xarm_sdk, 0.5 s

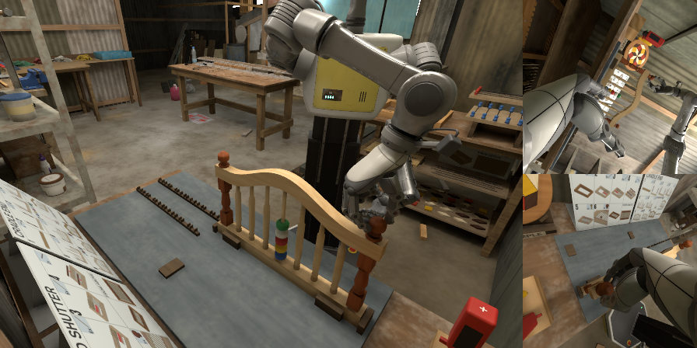R 708 46 1060, -2 35 -94, 7 -93 -35, 25, tips 15 29 134, 26 71 135, 7 70 135, -12 47 60. L 260 139 835, 32 -56 77, -84 22 50, 104, tips 9 10 133, 25 -112 135, 6 -113 135, -11 -113 131. Base. Camera 1168 -89 1395, -85 -17 -49, -20 98 2
right.set_servo_cartesian([707.5, 45.9, 1059.7, -159.4, -0.2, 4.4])
right.set_gripper_position(205)
right.move_thumb(15.1, 29.3, 134.1)
right.move_index(26.0, 71.1, 135.4)
right.move_middle(7.0, 70.0, 135.2)
right.move_ring(-11.5, 46.9, 60.3)
left.set_servo_cartesian([259.9, 138.6, 834.6, 33.1, -23.4, 60.9])
left.set_gripper_position(850)
left.move_thumb(8.8, 9.9, 133.1)
left.move_index(24.9, -112.5, 134.8)
left.move_middle(6.5, -112.6, 135.3)
left.move_ring(-11.4, -113.3, 131.3)
base.move(0.0, 0.0, 0.0)

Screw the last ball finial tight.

right.set_servo_cartesian([707.0, 47.3, 1059.1, -160.1, 0.2, -19.7])
right.set_gripper_position(225)
right.move_thumb(15.1, 28.5, 134.2)
right.move_index(26.4, 72.6, 135.3)
right.move_middle(7.1, 70.8, 134.7)
right.move_ring(-11.1, 46.4, 60.1)
left.set_servo_cartesian([260.1, 139.0, 834.3, 33.2, -23.4, 60.8])
base.move(0.1, 0.1, 0.0)
